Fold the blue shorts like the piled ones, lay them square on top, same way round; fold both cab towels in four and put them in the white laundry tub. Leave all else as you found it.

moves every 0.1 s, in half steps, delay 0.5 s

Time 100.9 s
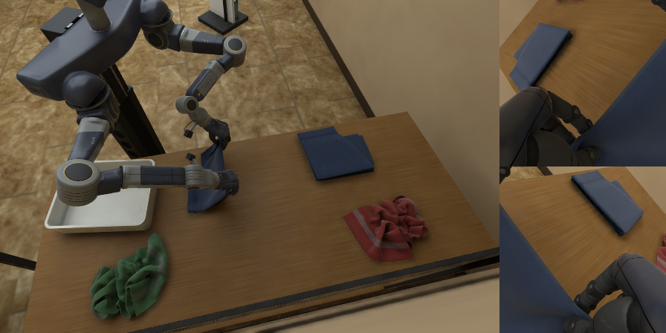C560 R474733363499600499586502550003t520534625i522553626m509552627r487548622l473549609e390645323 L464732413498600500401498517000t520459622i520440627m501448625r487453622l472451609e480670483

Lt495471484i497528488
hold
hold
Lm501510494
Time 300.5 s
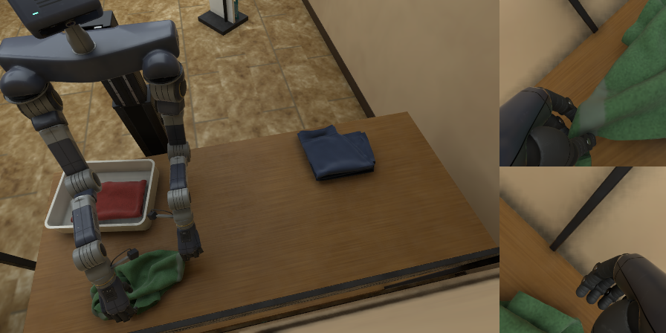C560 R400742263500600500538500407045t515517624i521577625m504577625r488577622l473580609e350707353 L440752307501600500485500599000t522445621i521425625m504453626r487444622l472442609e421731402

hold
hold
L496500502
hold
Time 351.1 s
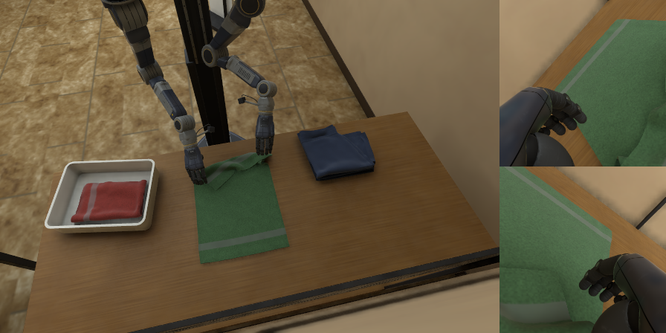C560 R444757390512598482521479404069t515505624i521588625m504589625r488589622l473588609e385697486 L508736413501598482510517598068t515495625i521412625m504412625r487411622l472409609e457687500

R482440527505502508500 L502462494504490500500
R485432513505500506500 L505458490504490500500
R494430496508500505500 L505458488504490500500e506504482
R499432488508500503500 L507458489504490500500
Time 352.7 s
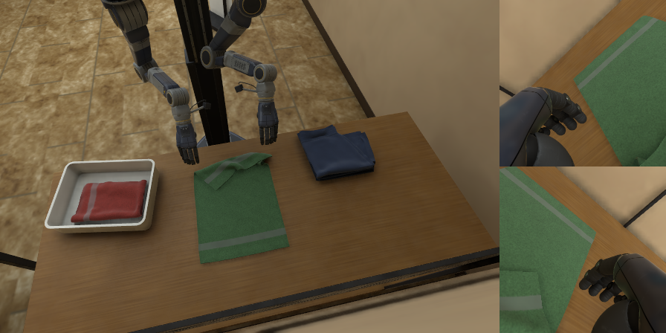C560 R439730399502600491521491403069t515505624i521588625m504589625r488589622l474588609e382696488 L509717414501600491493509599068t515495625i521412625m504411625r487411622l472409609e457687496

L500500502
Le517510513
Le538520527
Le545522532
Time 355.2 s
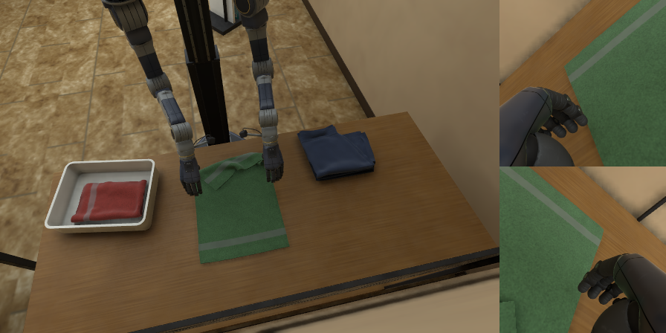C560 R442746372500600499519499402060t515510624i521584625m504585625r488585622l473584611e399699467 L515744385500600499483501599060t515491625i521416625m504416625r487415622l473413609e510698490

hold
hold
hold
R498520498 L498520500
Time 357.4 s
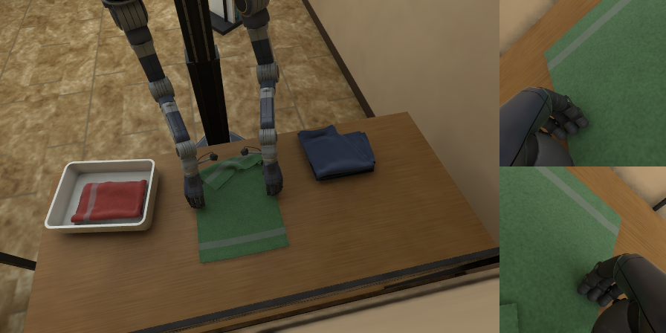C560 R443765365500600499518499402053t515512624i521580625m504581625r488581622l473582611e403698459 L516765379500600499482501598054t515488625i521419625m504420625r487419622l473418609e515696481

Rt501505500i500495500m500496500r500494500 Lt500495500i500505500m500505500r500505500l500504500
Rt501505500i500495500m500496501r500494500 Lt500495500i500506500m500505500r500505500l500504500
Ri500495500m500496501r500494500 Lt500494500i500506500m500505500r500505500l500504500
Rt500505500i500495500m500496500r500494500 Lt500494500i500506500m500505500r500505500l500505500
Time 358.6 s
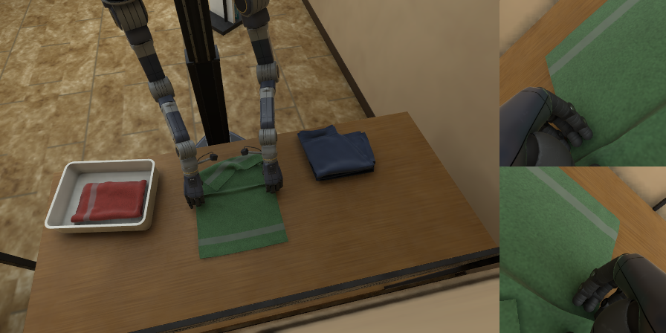C560 R443765365500600499518499402029t515521625i521565626m504566625r488560622l472590609e403698459 L516764379500600499482501598027t515477625i521435626m504436625r487437622l472433609e515696481

Ri500494500m500495500r500496500 Lt500492499i500507499m500506499r500506500l501506500
Rt500504500i500494499m500495500 Li500507499m500506500r500506500l501505500
Ri500494498m500495500 Lt500499500i500507499
Rt500505500m500495500 Li500507498m500507499
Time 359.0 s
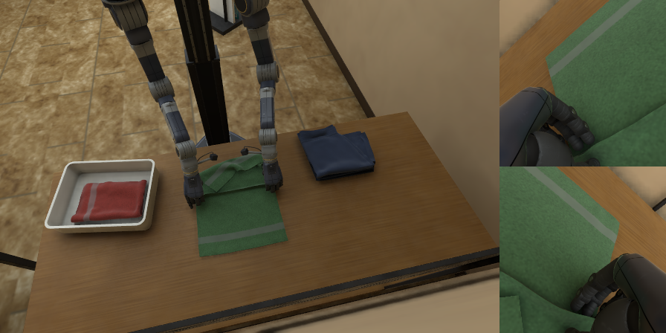C560 R443765365500600499518499402017t515526625i521557626m504559625r488553622l472590609e403698459 L516764379500600499482501598014t515470625i521442626m504441626r487444622l472442610e515696481

Rt500501500m500495500 Lt500490498m500503498
Rt501510497i499494498m500498498 Lt501480494i499510496m501505497
Rt502519494i498489496m500496497 Lt502471490i498515494m501507496
Rt503527490i498485494m500495496l500499500 Lt502471488i498516493
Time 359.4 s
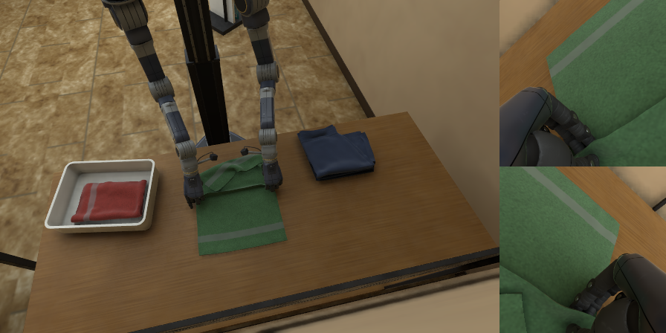C560 R443765365500600499518499402007t515530624i521552626m504553625r488548622l472590609e403698459 L516764379500600499482501598005t515467625i521447626m504447626r487451622l472449610e515696481

Lm501508496
R498498502l500499500 L502500504t503471488i500516493m501508496
R498486504l500498500 L502488504502498500500
R498476504m501494497 L500478502t502472489
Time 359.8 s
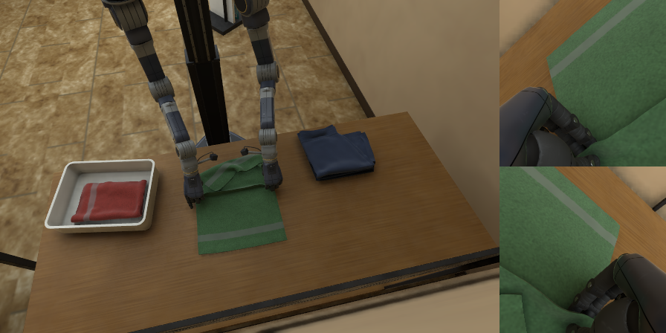C560 R443764365500600499518499402004t515530625i522550625m504549626r488547622l472590609e403698459 L516764378500600499482501598004t516468625i521448626m503449626r487453622l473451610e515696481

R500472502 L500472502t501471489i492514494m500509496e508498503
R500462502l500498500 L500462502498500500500
R500444502498500500500 L500444500496500500500
R500432502496500500500 L498432500496502500500t504471489i496517493
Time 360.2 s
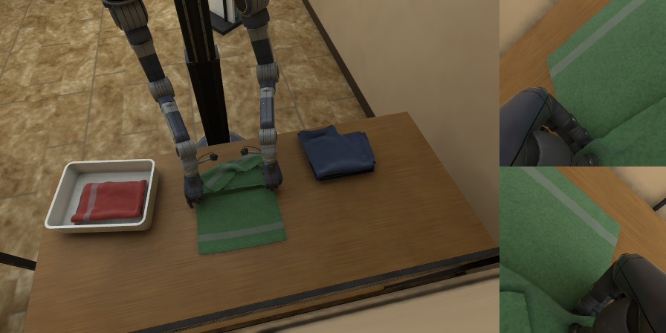C560 R443765365500600500518500402002t512532624i517550625m503549625r488547622l472589609e403698459 L515764379500600499482501598002t515466625i518448626m504449626r487453622l473451610e515696481

R500430500496500500500l500499500 L500428500496502500500t504471488
R498430500496500500500l500499500 L500430498496500500500
R498430500496500498500l500499500 L500430498496500500500m502509496
R500430500496502498500l500499500 L500428498496502498500
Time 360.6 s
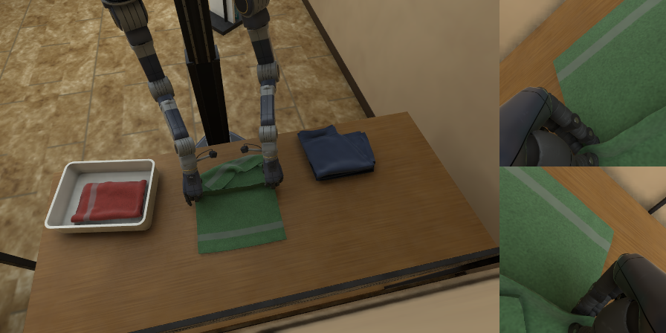C560 R443758365500600500518500402002t513532624i517550625m504549625r488547622l472586609e402698461 L516758379500600499481501598001t514465625i523449626m503449626r487453622l473451610e516696483

R500430500496502500500l500499500 L500430498496502498500t504470488
R498430500494502499500l500499500 L499432494496502500500m500509495
R496432498494506499500l500499500 L497434484494506499500
R494436496494508499500l500499500 L498434476492508499500e537482469
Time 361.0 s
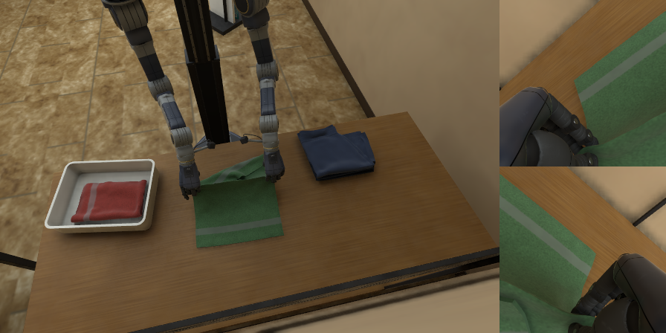C560 R443743365500600496518496402002t513532624i517550625m504549625r488547622l472584609e401698462 L516743378500600496482504598001t514465625i523449626m503450626r487453622l473451610e515697484

R494436496494508499500l500499500 L498434474494510499500e539480465
R494436498494510499500l500499500 L498436474494510499500e531480464
R494436498494510499500l500499500 L496436474492508499500e529478464
R494436498494508499500l500499500 L496434474492508499500e529476464
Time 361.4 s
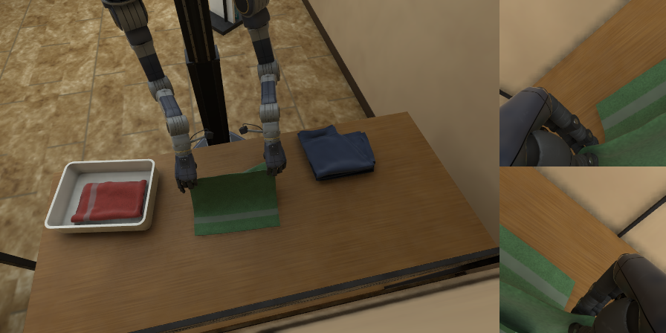C560 R443727364501600492517492402002t512532624i517550625m504549625r488547622l472583609e402698461 L516727377501600493483507598001t514465625i523449626m504450626r487453622l473451610e517696483

R494434498492508499500l500499500 L496434474494510499500
R490446495494510499500l500499500 L493444469494510499500
R487464493496512500500l500499500 L487464463494512501500
R485476491496514502500l500499500 L483476458496514502500
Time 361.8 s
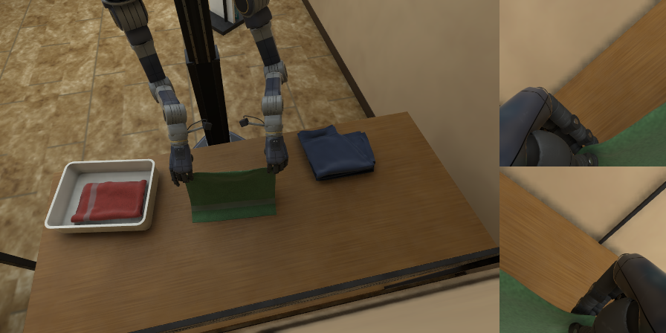C560 R442715363501599488511488401002t512532624i517550625m504549625r488547622l472582609e404697458 L516715371501599488489512599001t514465625i523449626m503450626r487453622l473451610e524692476

R485478491496514502500l500498500 L482478456496514500500
R485480491496514500500 L482478456494514499500
R483480491496514500500i502485494 L481478458494512501500
R483480493496514500500l500498500 L481478458496512502500
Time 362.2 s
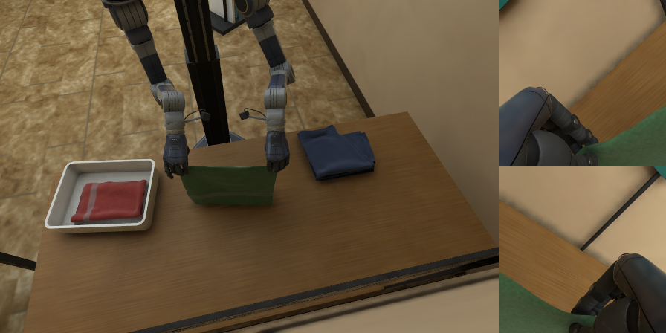C560 R441700362501598483504483402002t512533624i517550625m504549625r488547622l472581609e407696454 L515701365501599483496517599001t514465625i523449626m503450626r487453622l473451610e530687467

R485480493496512502500 L481478458496514500500
R485478491496512502500t504525491m501493497 L481476458494514499500
R485478491496514500500i494490495l500498500 L481478458494514499500
R485484493498512500500 L483482462496512500500
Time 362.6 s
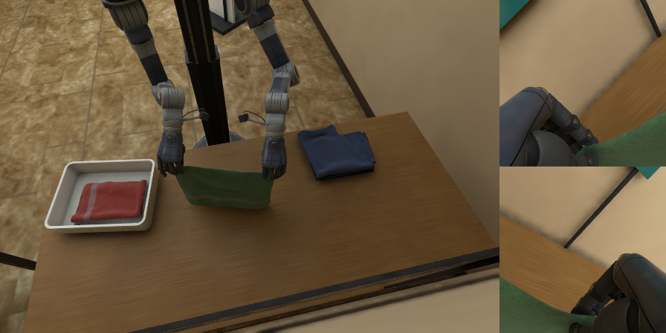C560 R438694359498598480493480402002t512533624i517550625m504549625r488547622l472579609e409695451 L511695353498598480508520598001t514465625i523449626m503450626r487453622l473451610e532681459

R490492495498508502500i494489495m501491496 L488490475498508502500
R492498499498506500500l501498500 L491496483498506502500
R494498501498506500500 L491498485496506500500
R494498499498506500500t505525490 L491498485496506500500
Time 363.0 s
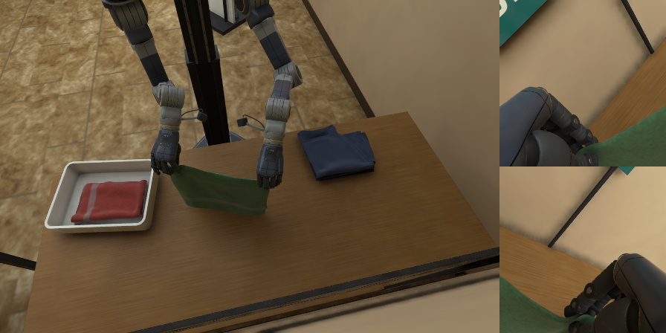C560 R434690356495597477483476404000t513534624i525546624m504550625r488547622l472577609e410694449 L507690343496597477517523596001t514465625i523449626m503450626r487453622l473451610e533674450

R496498498498506500500l500499500 L489498485498506500500
L491498487
R496500502500502500500
Rl500499500
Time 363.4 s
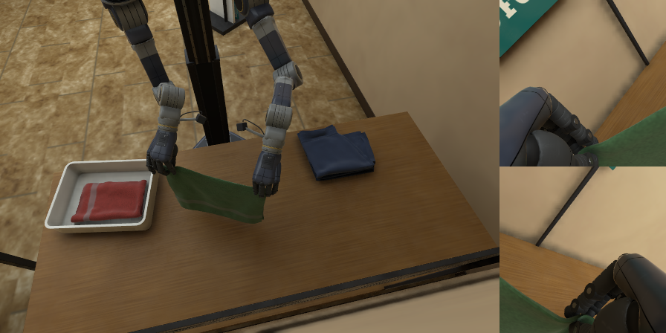C560 R432688355494597476476475406000t513534624i525545624m504550626r488548622l472575609e411693447 L504688336493597476524525594001t514465625i523449626m503450626r487453622l473451610e531670445

hold
R500498502l500499500
R500498502l500499500
hold
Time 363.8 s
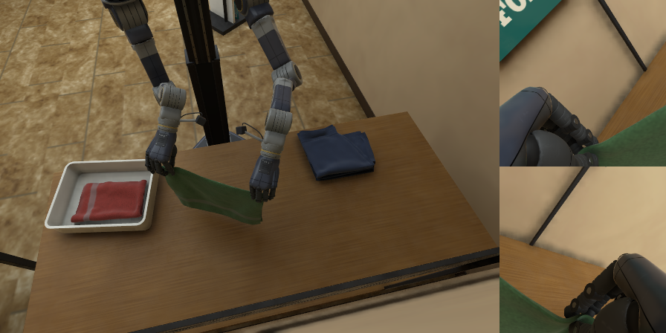C560 R431688354493597475472474407000t513534624i525546624m504550626r488548622l473573609e412693447 L502688332493597475528526592001t514465625i523449626m503450626r487453622l473451610e530668442

Rl500499500 L498498504
R498496504l500499500
hold
Rl500499500
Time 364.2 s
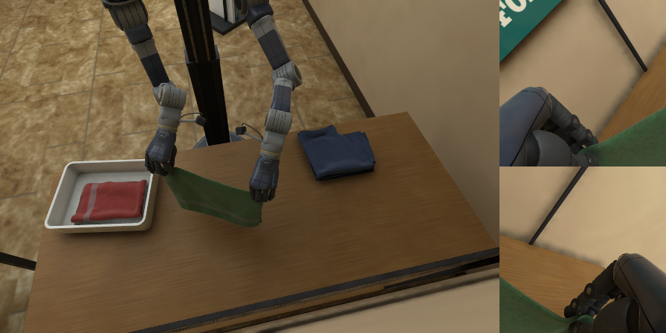C560 R431688354493597475472474408000t513534624i525546624m504550626r488548622l473572609e412693447 L502688332493597475528526592001t514465625i523449626m503450626r487453622l473451610e530668442

Rl500499500
hold
Rl500499500
Rl500499500
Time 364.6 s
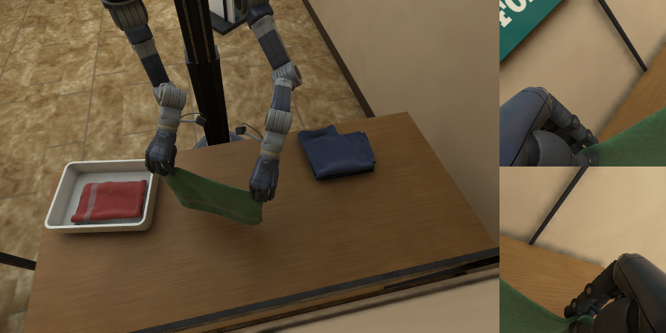C560 R431688354493597475472474408000t513535624i525546624m504550626r488548622l472571609e412693447 L502688332493597475528526592001t514465625i523449626m503450626r487453622l473451610e530668442

hold
Rl500499500
Rl500499500
hold
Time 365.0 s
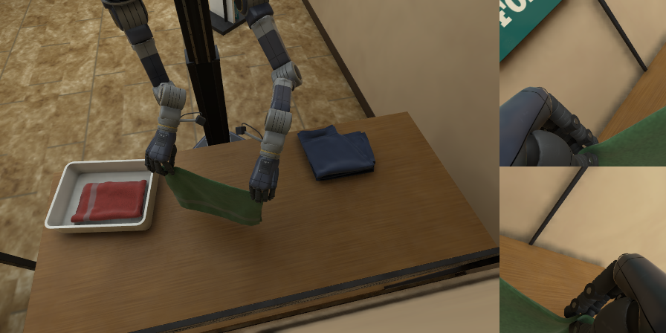C560 R431688354493597475472474408000t513535624i525546624m504550626r488548622l472570609e412693447 L502688332493597475528526592001t514465625i523449626m503450626r487453622l473451610e530668442

Rl500498500
hold
hold
Rl501498500
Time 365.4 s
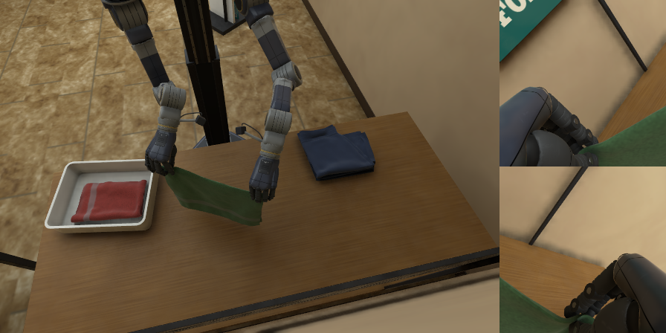C560 R431688354493597475472474408000t513535624i525546624m504550626r488548622l472569609e412693447 L502688332493597475528526592001t514465625i523449626m503450626r487453622l473451610e530668442

hold
hold
Rl500499500
hold
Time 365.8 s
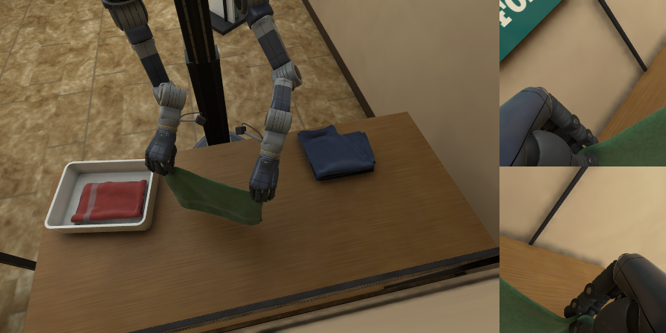C560 R431688354493597475472474408000t513535624i525546624m504550626r488548622l472568609e412693447 L502688332493597475528526592001t514465625i523449626m503450626r487453622l473451610e530668442

Rl500499500
Rl500499500
R498504500 L498502500
R497512494498502502500l500499500 L497512492498502500500
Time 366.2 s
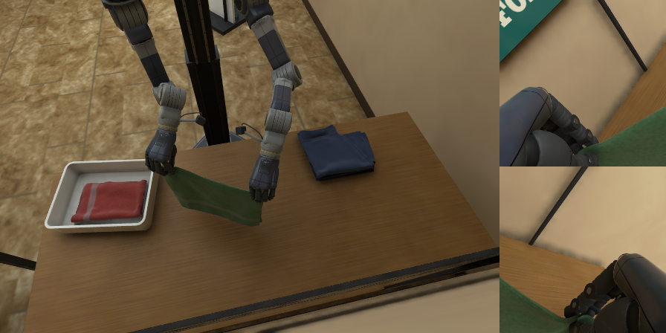C560 R431688354493597475472474408000t513535624i525546624m504550626r488547622l473566609e412693447 L502688332493597475528526592001t514465625i523449626m503450626r487453622l473451610e530668442

R493520489l500499500 L493520485496502502500
R493522487496500500500 L493522485496502502500
R493524487496502500500l500499500 L493522485
R493522487l500499500 L493520483496502500500
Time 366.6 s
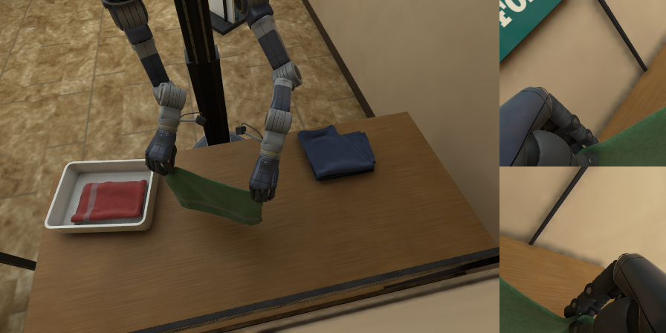C560 R431688354493597475472474408000t513535624i525546624m504550626r488548622l473565609e412693447 L502688332493597475528526592001t514465625i523449626m503450626r487453622l473451610e530668442

R495522492498500502500 L495520490
R498526502l500498500 L498526500
R501530510 L499530508
R503528512 L501528512e503508508
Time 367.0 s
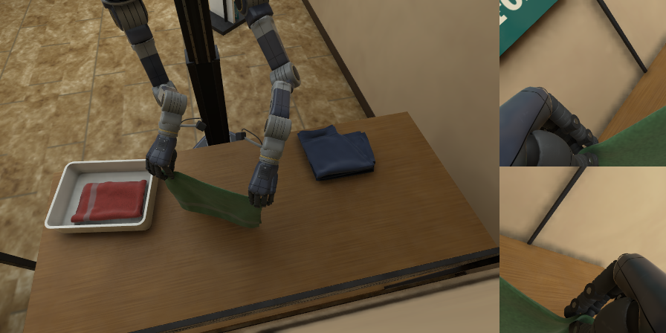C560 R430692351492596474472472408000t513535624i525546624m504550626r488548622l472564609e411693448 L501692329491596474529528592001t514465625i523449626m503450626r487453622l473451610e528668441

R505526516l500498500 L504526518
R508524529 L507524531
R511522539 L511522539
R510520543l501498500 L510520543
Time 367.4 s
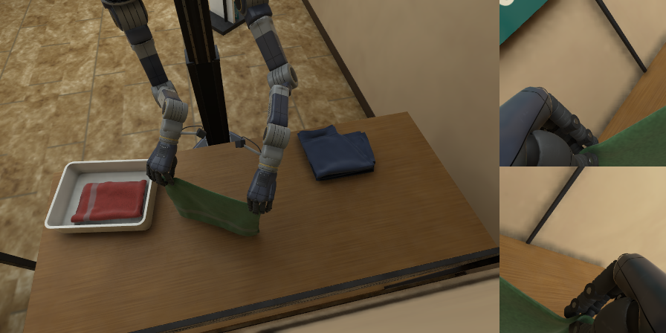C560 R429698349491596473471471409000t513535624i525546624m504550626r488548622l472563609e409694449 L500698326491596472530529591001t514465625i523449626m503450626r487453622l473451610e526668440

R510520543 L512520543
R511522541 L513520541
R512526543l500499500 L512524543
R516534552 L516534552
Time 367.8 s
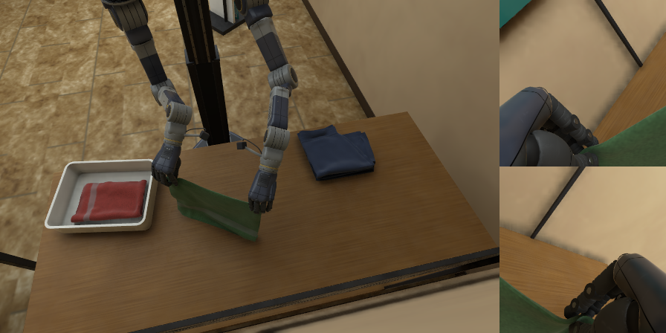C560 R430704353491596472471471409000t513535624i525546624m504550626r488548622l472560609e407696454 L501704330491596472530529591001t514465625i523449626m503450626r487453622l473451610e527672444

R519540562502500498500l500499500 L517542562502500500500
R517542564l500499500 L517542564
R517542560502500500500 L517542560502500500500
R514542549502500500500l500499500 L514542549
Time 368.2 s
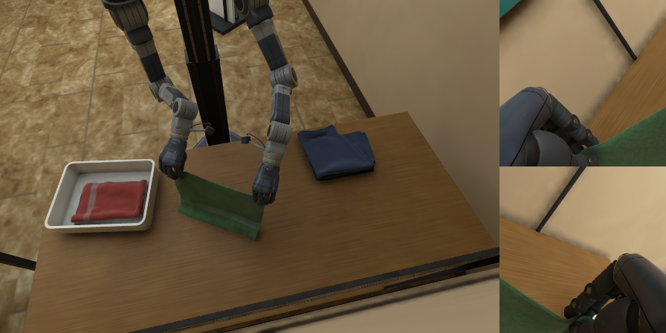C560 R433709362491596472471471409000t513535624i525546624m504550626r488548622l473559609e403698461 L504709339491596472529529591001t514465625i523449626m503450626r487453622l473451610e529679453

R511542541l500499500 L513540541502502498500
R511540537504500498500l500498500 L511540537
R511540539 L511540539502500500500
R511540541 L511538539504500500500
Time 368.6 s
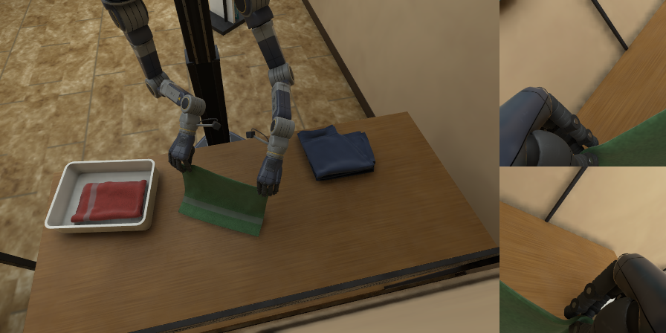C560 R437717373491596473471471409000t513535624i525546624m504550626r488548622l473558609e397699469 L508717350491596473529529591001t514465625i523449626m503450626r487453622l473451610e528687466

R509540541l500498499 L511538539
R509542537 L511540539
R509544535 L509542537
R509542535 L509544535e486508527
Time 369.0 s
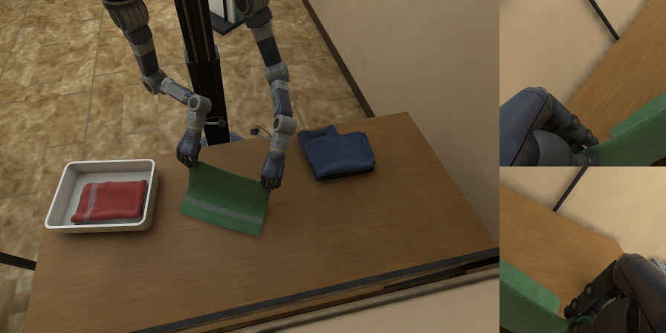C560 R441727384492596474471473408000t513535624i525546624m504550626r488548622l472556609e393699473 L511727362492596474530528591001t514465625i523449626m503450626r487453622l473451610e524692475

R509544535 L509544535
R509544535 L511544535
R509542535 L509542533
R509542533 L509542533
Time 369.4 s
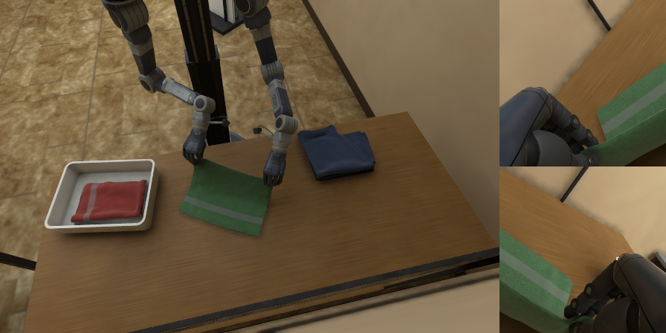C560 R443737393492596475471474408000t513535624i525546624m504550626r488548622l472554609e390699476 L514737370491597475530526592001t514465625i523449626m503450626r487453622l473451610e519695483

R507542531 L507542531
R507542531 L508542529
R506536527 L508538527
R504526518 L504526520
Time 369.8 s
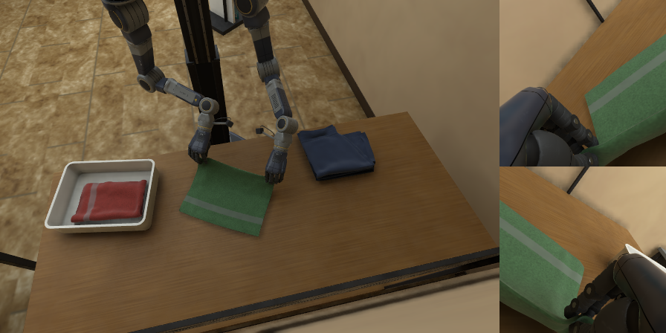C560 R445746399492596475471474408000t513535624i525546624m504550626r488548622l472553608e388699476 L516746377491597475530526592001t514465625i523449626m503450626r487453622l473451610e515697488

R503516512 L503516512
R503512510 L503512510
R501512510 L501510510
hold
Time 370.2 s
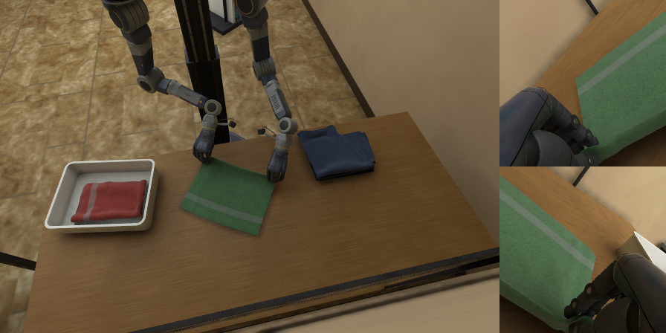C560 R448757407492596475471474408000t513535624i525546624m504550626r488548622l472553608e388699475 L519757384491597475530526592001t514465625i523449626m503450626r487453622l473451610e511698492

hold
hold
R500498504t504523491i494492496m500493496r499501500l500502501 L500498504t503473489i497515494m501507496r500498500l499498500
R499498506502500500500t503506498i496506501m499508500r498515502l497513504 L501498506502500498500t502491496i499495501m501492500r499488502l496488503
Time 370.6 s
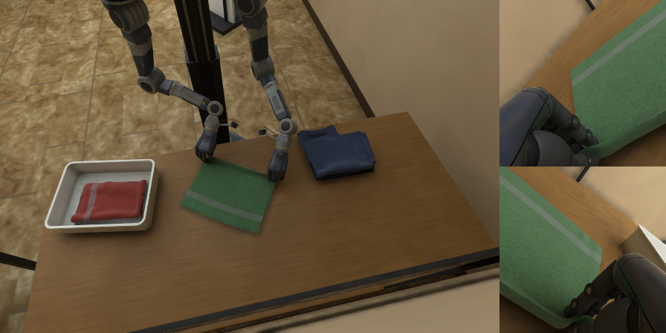C560 R449761410492596475471474408000t513535624i525546624m504550626r488548622l472553608e389699474 L520761387492597475530526592001t514465625i523449626m503450626r487453622l473451610e509698493

R501498508t503482501i498526503m500524501r498532502l499525503 L501498506t500517500i499475503m501476501r498470502l498472502
R499498506502502498500t504470501i501540501m501534500r498537499l501528500 L499496506t500529499i496463500m501466499r498464501l500469500
R499498506502500498500t502469500i499535499m501526499r501525498l503520498 L499496506502500500500t500531500m501474499r501476499l503475497
R499498506502500498500t500484499m500515498r502512498l501513497 L499496506t500517499i497483497m500485498r503490498l502485497
R501496506502500498500i499505499m500507499r502504499l501507498 L501496506502500498500i498492498m500493499r502493498l502493498
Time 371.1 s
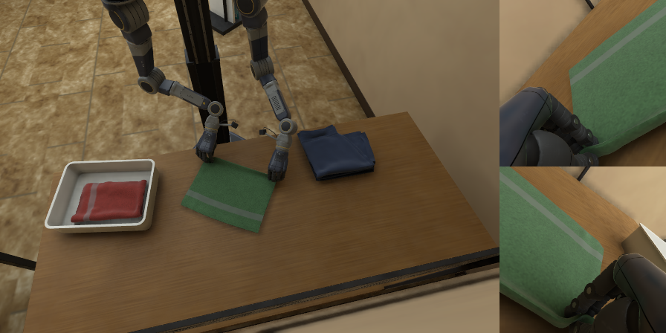C560 R449762411492596475471474408000t512535624i524546624m504550626r488548622l472554609e389699474 L520762388492597475530526592001t515466626i525450626m503450626r487453622l473451610e509698493

R501494506502500500500 L501496508502500498500i499497499l501496499
R499486508504500500500 L499486508504500498500
R499476508506500499500 L499476506506500499500
R499474506506500497500 L499472506506500499500
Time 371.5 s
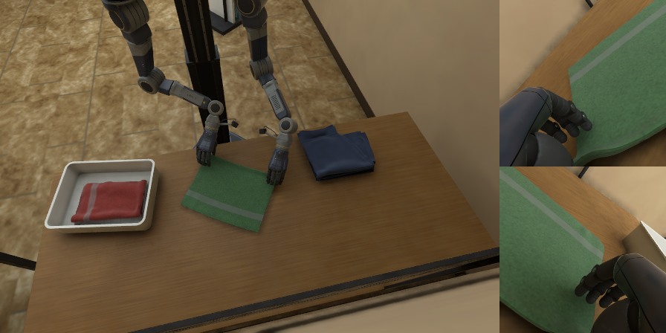C560 R449762412492597477470476408058t515510625i522583627m504582626r485585623l472584611e389699474 L520762389492597477530524592056t515490625i523419627m504418626r486418624l471418611e508698493

R500472504506500497500 L499470506506500499500
R498464496508496499500 L499464506508498497500
R497458486508490499500 L499458506508494497500
R496456482508488499500 L498454506508492497500
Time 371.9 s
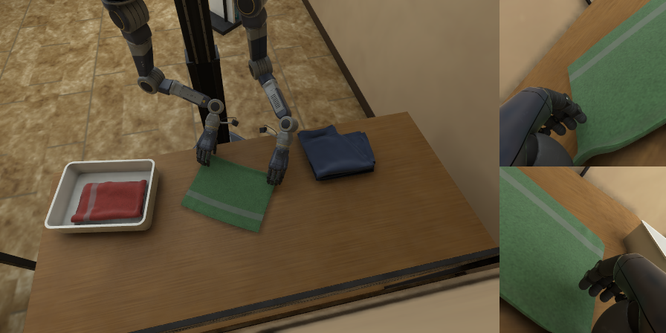C560 R450761413493597478470477407069t515505624i521589626m504589625r487589622l473591609e389699475 L521761391493597479530523593069t515495624i521412625m504411625r488411622l472410609e507699494

R494458479508488499500 L494456505508492497500
R493470469506482499500 L485470507506490499500
R491484459504474498500 L477486508506486501500
R490490453504470500500 L475490508504484500500
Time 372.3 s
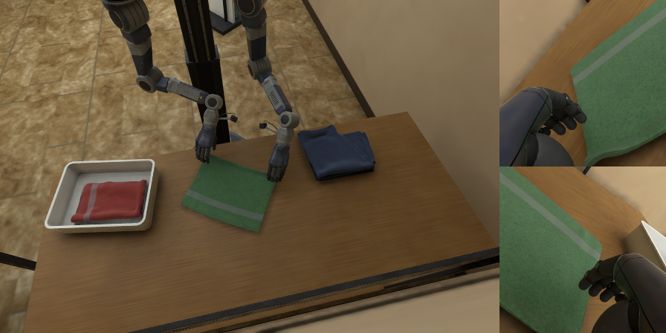C560 R450755414495599484470483406069t515505624i521589626m504589625r487589622l473591609e387699476 L521755392494598483530517594069t515495624i521411625m504411625r488411622l473409609e506699494

R490492453504470500500 L473490508502484498500
R492490455502470500500 L473492510504484498500
R492490455502468500500 L475492510504486500500
R490492455502468500500 L475490510504486500500
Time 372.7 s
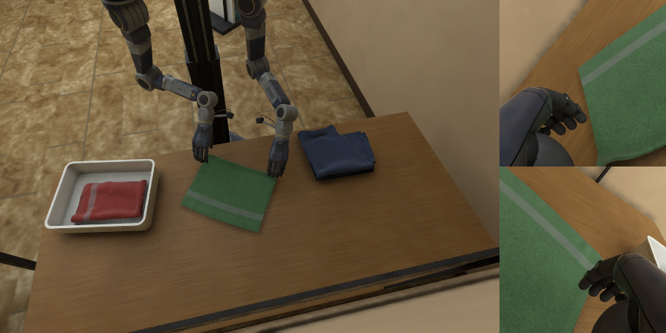C560 R449746410497599490480490403069t515505624i521589626m504589625r487589622l473591609e386698478 L521746393498599489524511596069t515495624i521411625m504411625r488411622l473409609e504699495

R490492455502470500500 L475490510504484498500
R492490455504470500500 L475492510504484498500
R492490455504470500500 L475492508502484500500
R495494459502468500500 L469494505502482500500
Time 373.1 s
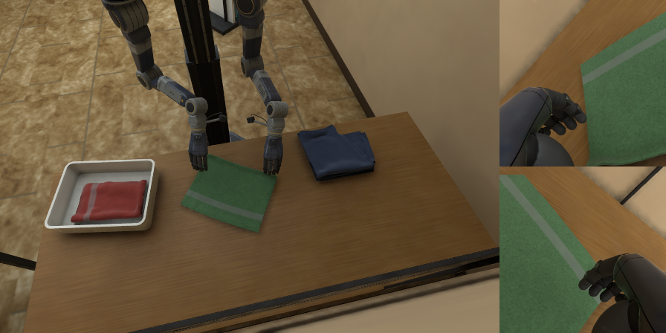C560 R447743398499600493505493400069t515505624i521589626m504589625r487589622l473591609e387698480 L515743395499600493511507599069t515495624i521411625m504411625r488411622l473409609e498699498

R501500462500466502500 L464498501502482500500
R503500464500466502500 L462500499502482500500
R503500464500468500500 L462500501502482500500
R503500464500468500500 L460502501502482500500
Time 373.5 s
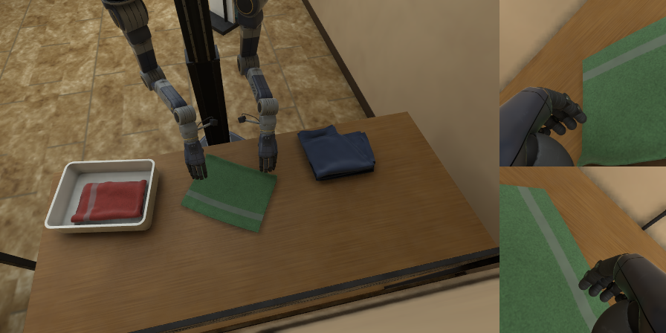C560 R446742389500600496526496403069t515505624i521589626m504589625r487589622l473591609e391699477 L510742397500600495500505600069t515495624i521411625m504411625r488411622l473409609e493699500

R503500464502466502500e532492453 L460502501502480500500
R503500464502466502500 L462500499502480502500
R505498464500466500500 L460500499502482502500
R503498464500468500500 L462500501502482500500
